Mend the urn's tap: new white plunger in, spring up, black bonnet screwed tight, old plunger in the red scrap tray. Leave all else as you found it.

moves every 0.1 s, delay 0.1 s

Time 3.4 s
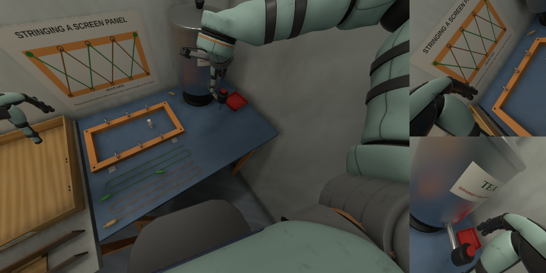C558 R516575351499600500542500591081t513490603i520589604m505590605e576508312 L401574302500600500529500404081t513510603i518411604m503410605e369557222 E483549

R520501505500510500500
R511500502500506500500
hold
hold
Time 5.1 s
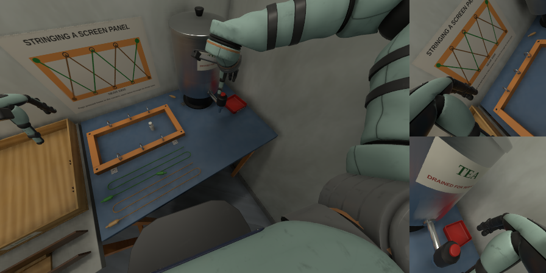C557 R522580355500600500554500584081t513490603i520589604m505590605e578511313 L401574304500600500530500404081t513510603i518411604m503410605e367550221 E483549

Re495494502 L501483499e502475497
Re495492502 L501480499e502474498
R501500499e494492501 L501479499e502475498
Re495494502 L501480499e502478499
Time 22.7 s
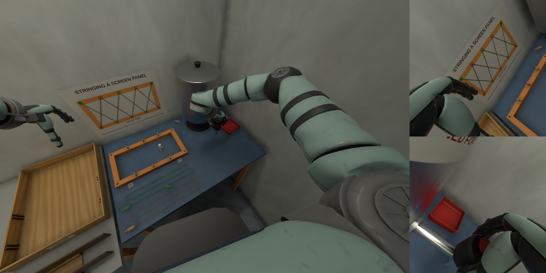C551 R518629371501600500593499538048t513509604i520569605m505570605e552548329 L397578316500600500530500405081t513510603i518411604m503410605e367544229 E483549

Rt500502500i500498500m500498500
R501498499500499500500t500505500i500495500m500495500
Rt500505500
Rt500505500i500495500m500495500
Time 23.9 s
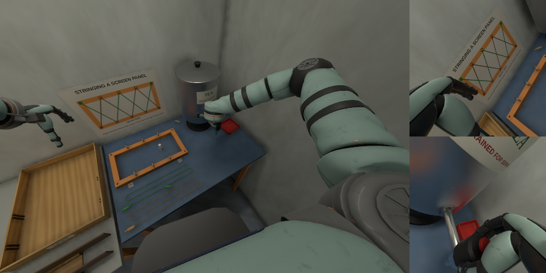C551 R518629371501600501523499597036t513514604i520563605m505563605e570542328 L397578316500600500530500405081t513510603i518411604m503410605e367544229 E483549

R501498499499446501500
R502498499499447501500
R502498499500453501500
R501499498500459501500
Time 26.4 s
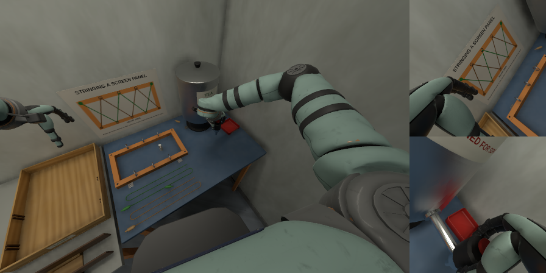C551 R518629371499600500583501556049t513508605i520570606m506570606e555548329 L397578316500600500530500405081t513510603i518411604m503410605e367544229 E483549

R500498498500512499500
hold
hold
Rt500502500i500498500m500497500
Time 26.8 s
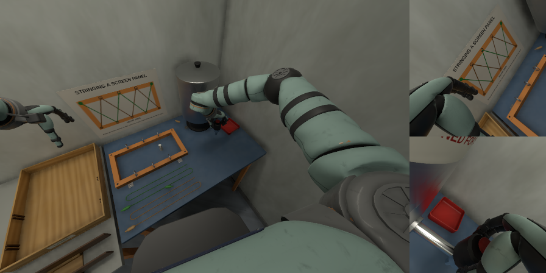C551 R518629371500600500593500538049t513508605i520570606m506570606e552549329 L397578316500600500530500405081t513510603i518411604m503410605e367544229 E483549

Rt500505500i500496500m500495500
Ri500496500m500495500
Rt500505500i500495500m500494500
Rt500504500i500495500m500494500
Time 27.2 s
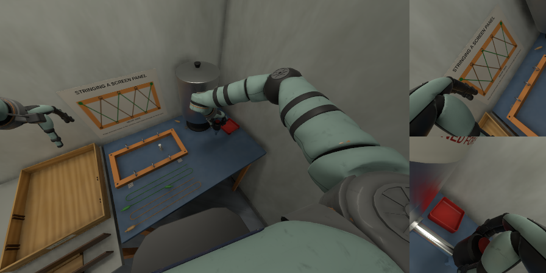C551 R518629371501600500593500538041t513512605i520566606m506565606e552549329 L397578316500600500530500405081t513510603i518411604m503410605e367544229 E483549

R501499500501496500500t500499500i500494500m500499500
R501499500501478500500t500503500i500498500m500497499
R501498499500459500500t501511498i500496499m500494498
R501498499499450500500t501519496i499494498m499491497
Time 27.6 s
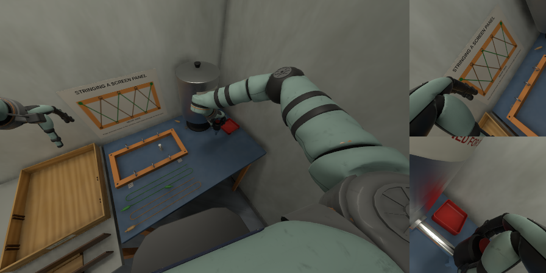C551 R518629371501600501586499551039t513512605i520563606m506564606e555547329 L397578316500600500530500405081t513510603i518411604m503410605e367544229 E483549

R502499499500447500500t500520495i499492498m499491497
R502498499500446501500t500521495i499491498m500489497
R502498499499446501500
R502498499500446501500t499520495
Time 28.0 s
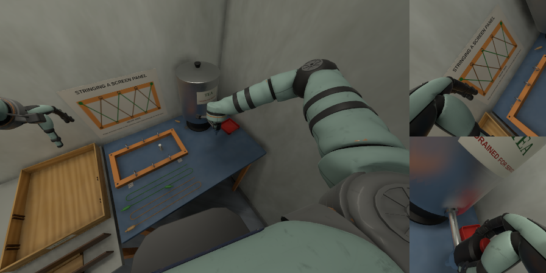C551 R518629371501600500513500599035t514515604i520562605m505563605e575542326 L397578316500600500530500405081t513510603i518411604m503410605e367544229 E483549

R502498499500447501500t499520496
R503499499499454500500
R502499499499461500500
R501499498499466501500
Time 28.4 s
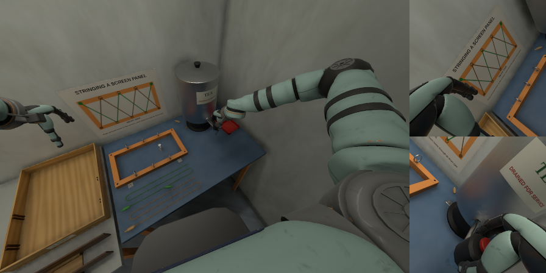C551 R518629371501600500441501581035t514515604i520563605m506563605e581538324 L397578316500600500530500405081t513510603i518411604m503410605e366544229 E483549

R502498500500480501500
R503498501501494501500
R502498500
Rt498519496
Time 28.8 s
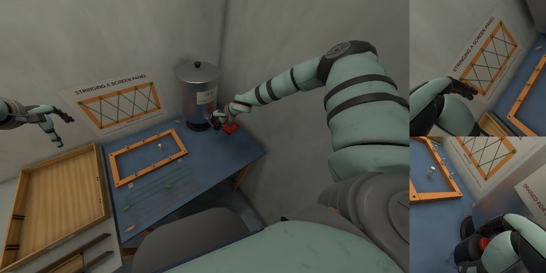C551 R518629371500600500423500563035t514515605i520563605m506563605e577533325 L397579316500600500530500405081t513510603i518411604m503410605e367544229 E483549

Rt498515497i499492499m500491498
Rt499506499i500497500m500496499
Rt500499500i500501500m500501500
Rt500499500i500501500m500501500
R501499499500502500500t500498500i500502500m500502500
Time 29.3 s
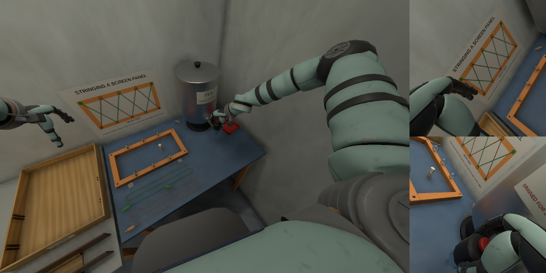C551 R518629371500600500423500564038t515514605i521564605m506564606e576532325 L397578316500600500530500405081t513510603i518411604m503410605e367544229 E483549

R501500498500511500500t500498500i500502500m500502500e517519497
R501500499500523500500t499495500i500505500m500505500
R502498500500529500500
R501497500501536500500t499497500i499503500
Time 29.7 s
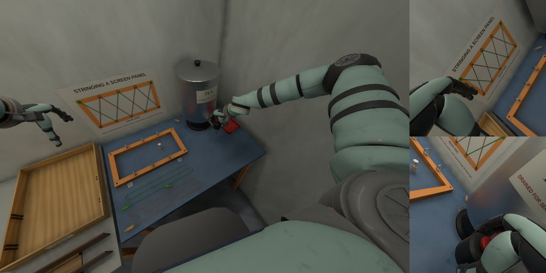C552 R518628371500600500440500580045t514510605i521568605m506568606e583538323 L397577315500600500530500405081t513510603i518411604m503410605e366543228 E483549

R500498499501545500500t499499500e483508507
R499498499501552500500
R499499499500554499500
R499500499500554499500
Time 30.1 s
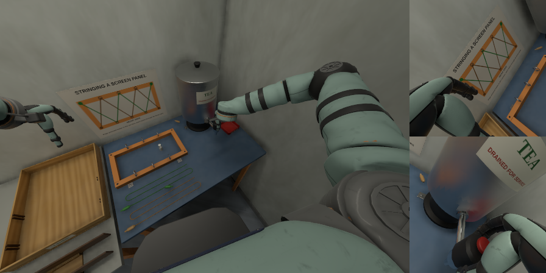C551 R518629372499600500518500598049t513508605i520569605m506570606e574544327 L397578316500600500530500405081t513510603i518411604m503410605e366544229 E483549

R500499499500554499500
R501499499500554499500
R500499498500554499500
R499498497500541499500
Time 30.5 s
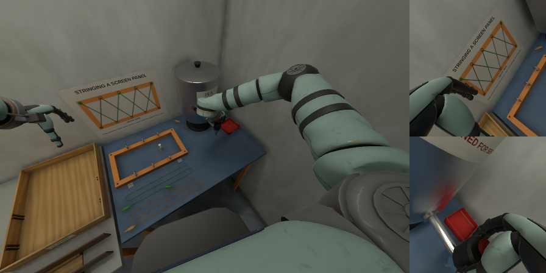C551 R518629372500600501579500562049t513508605i520569605m506570606e561546329 L397578316500600500530500405081t513510603i518411604m503410605e367544229 E483549

R500498498499519499500
hold
R501499499500500500500
hold
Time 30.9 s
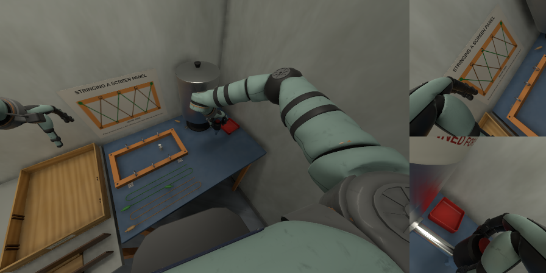C551 R518629371500600500593500538049t513508605i520569605m506570606e553549329 L397578316500600500530500405081t513510603i518411604m503410605e367544229 E483549

hold
Rt499505500i500495500m499494500
hold
Ri500495500m500494500
Rt500504500i500495500m500494500
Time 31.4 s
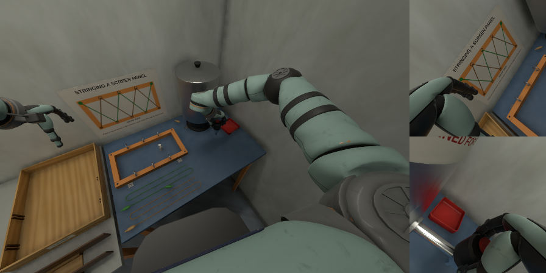C551 R518629371500600500592500538041t512512605i520565605m505565606e552549329 L397578316500600500530500405081t513510603i518411604m503410605e367544229 E483549

Rt500504500i500495500m500499500
R501498499500496500500i500498500m500497499
R501498500500478500500t501511498i500496499m500494498
R501499500500459500500t501518496i499492498m500491497
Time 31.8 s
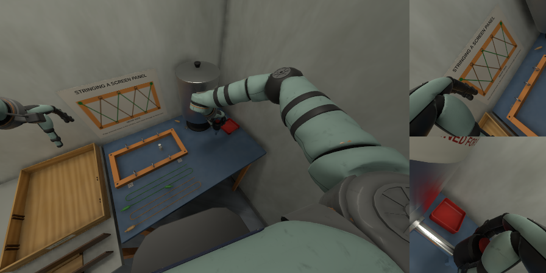C551 R518629371501600500589500545038t513513605i520563606m505564606e553548329 L397578316500600500530500405081t513510603i518411604m503410605e367544229 E483549

R502499499500450500500t501520495i499492498m500491497
R502498499500447501500t501521495i499490498m500489497e540493495
R502498499500446501500
R502498499500446501500
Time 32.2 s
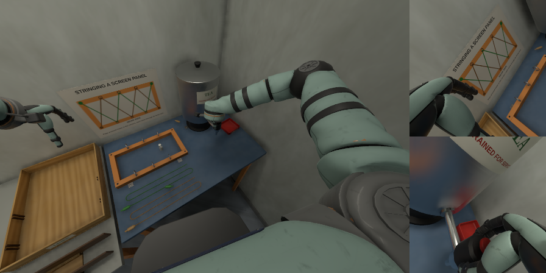C551 R518629371501600500533500594036t513514604i520562605m505563605e567544328 L397578316500600500530500405081t513510603i518411604m503410605e367544229 E483549

R502498499500446500500t500520496
R502498499500448500500
R502499499499455501500
R502499499499463501500
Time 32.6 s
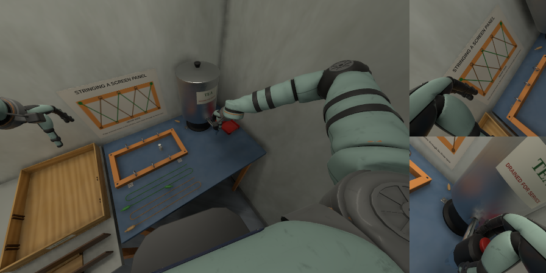C551 R518629371501600500455500589036t513515604i520563605m506563605e582542324 L397578316500600500530500405081t513510603i518411604m503410605e366544229 E483549

R501500498499467501500
R502498500500478501500
R502497501501492501500
R502498500
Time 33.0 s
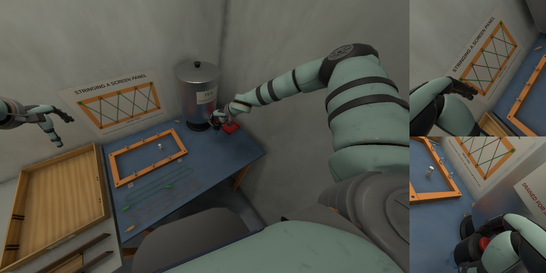C551 R518629371500600500423500564036t514514605i520563605m506563606e578534324 L397578316500600500530500405081t513510603i518411604m503410605e367544229 E483549

hold
Rt499518496i499491498m499490497
Rt500508499i499496500m500495499
Rt500499500i500501500m501500500
Rt500499500m500501500
R501499499t500498500i500501500m500502500
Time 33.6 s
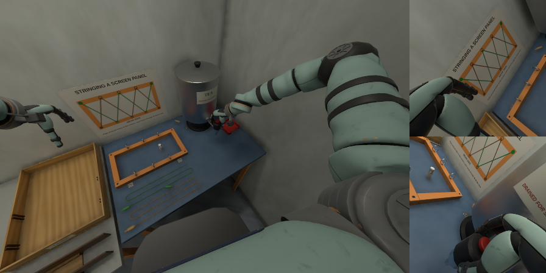C551 R518629371499600500423499564037t514514605i520564606m506564606e578533324 L397578316500600500530500405081t513510603i518411604m503410605e367544229 E483549

R500500498499508500500t500498500i500502500m500502500e511514498
R501500498500520500500t500496500i500504500m500504500
R502498500501527500500t499496500i500505500m500505500
R501496501501531500500m499504499
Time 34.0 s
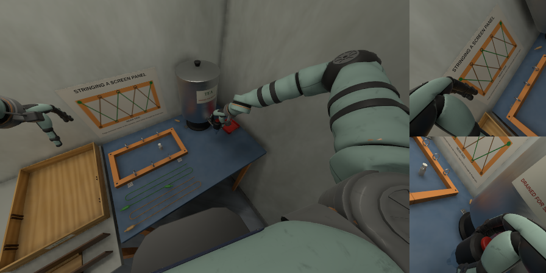C552 R518628370500600499433500574043t514511605i521566605m506567606e583538323 L397577315500600500530500405081t513510603i518411604m503410605e367543229 E483549

R500498499500540500500t499499500m500502500e486508506
R499499499500550500500
R499499499501553499500i499500500m500499500
R500500499501554499500
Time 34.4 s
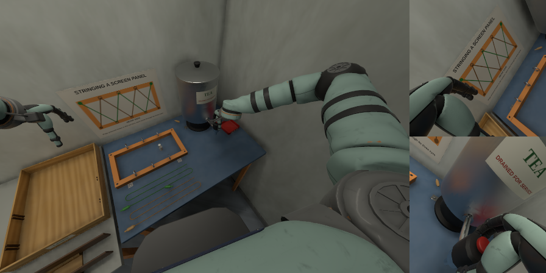C551 R518628372499600500488500599049t513508605i521570605m506571606e579544325 L396578316500600500530500405081t513510603i518411604m503410605e366544229 E483549

R500499499500554499500
R500499498500554499500
R500499498500554499500
R500499498499548499500
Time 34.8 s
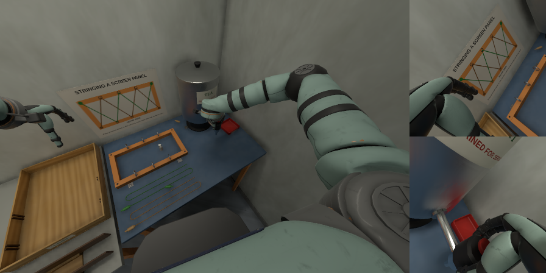C551 R518629371499600501566500575049t513508605i520570605m505570605e563547329 L397578316500600500530500405081t513510603i518411604m503410605e367544229 E483549

R500498498499528499500
R500498498500509499500
R501499499
hold
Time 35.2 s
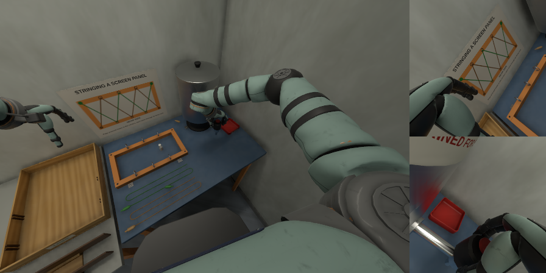C551 R518628371500600500593500538049t513508605i520570605m505570605e553549329 L397578316500600500530500405081t513510603i518411604m503410605e367544229 E483549

Rt500503500i500497500m500496500
Rt500504500i500495500m500495500
Rt500504500m500495500
Rt500504500i500495500m500495500
